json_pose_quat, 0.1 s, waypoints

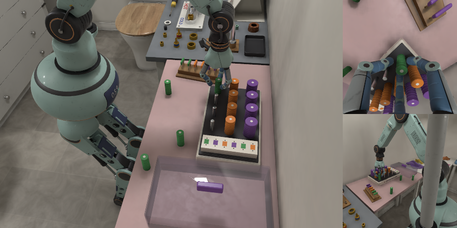R 471 -4 102, 0 1 -100, 97 26 0, 35, tips 0 -25 146, 22 13 147, -23 13 146. Base. Camera 499 -810 814, -17 65 -74, 98 18 -7
{"arm": {"position": [0.471, -0.004, 0.102], "rotation": [0.003, -0.609, -0.793, -0.003], "gripper": 0.035, "thumb": [0.000, -0.025, 0.146], "index": [0.022, 0.013, 0.147], "middle": [-0.023, 0.013, 0.146]}, "base": [0.000, 0.000, 0.000]}

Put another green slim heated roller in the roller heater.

{"arm": {"position": [0.458, -0.002, 0.142], "rotation": [0.003, -0.609, -0.793, 0.003], "thumb": [0.000, -0.026, 0.146], "index": [0.023, 0.013, 0.147], "middle": [-0.022, 0.013, 0.146]}}
